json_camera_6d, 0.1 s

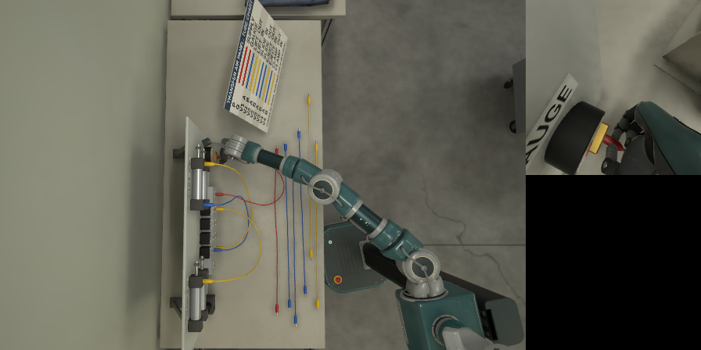R -165 -63 1282, -32 59 74, -2 -79 62, 0, tips 19 36 105, 19 56 108, 7 45 63, -10 43 56, -20 38 54. Camera 1320, 0 -7 -100
{"arm": {"position": [-0.165, -0.063, 1.282], "rotation": [-0.947, -0.180, -0.265, -0.023, -0.787, 0.617], "gripper": 0.000, "thumb": [0.019, 0.036, 0.105], "index": [0.019, 0.056, 0.108], "middle": [0.007, 0.045, 0.063], "ring": [-0.010, 0.043, 0.056], "little": [-0.020, 0.038, 0.054]}}

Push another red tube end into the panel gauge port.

{"arm": {"position": [-0.161, -0.061, 1.282], "rotation": [-0.949, -0.176, -0.261, -0.024, -0.786, 0.617], "gripper": 0.000, "thumb": [0.020, 0.055, 0.093], "index": [0.023, 0.036, 0.093], "middle": [0.007, 0.045, 0.063], "ring": [-0.011, 0.042, 0.056], "little": [-0.020, 0.038, 0.054]}}
